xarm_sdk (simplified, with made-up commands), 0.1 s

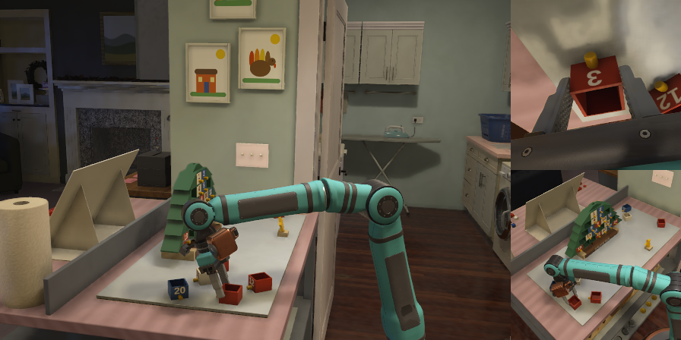R 567 373 44, -34 -3 -94, 10 -100 0, 50. Base. Camera 71 1576 638, 31 -93 -19, -95 -32 2
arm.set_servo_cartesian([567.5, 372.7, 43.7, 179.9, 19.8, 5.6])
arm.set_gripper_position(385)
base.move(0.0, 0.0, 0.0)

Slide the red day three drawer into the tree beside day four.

arm.set_servo_cartesian([567.9, 372.4, 46.4, 179.9, 19.8, 4.4])
arm.set_gripper_position(339)
